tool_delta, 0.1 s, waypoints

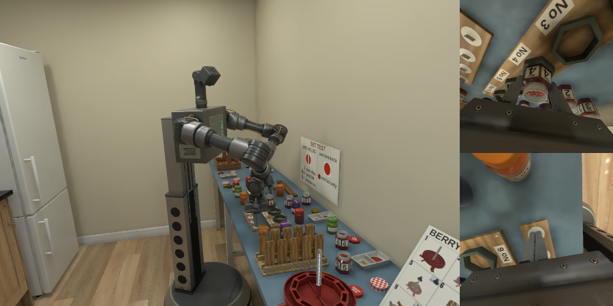R 102 664 1254, 0 100 0, -99 0 -14, 0. L 199 625 1478, 23 93 -28, 77 0 64, 51. Base. Camera 692, -1 22 97, 100 5 0

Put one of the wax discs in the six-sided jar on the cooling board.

R500501500500500499499 L500500499500500500489 B500500500
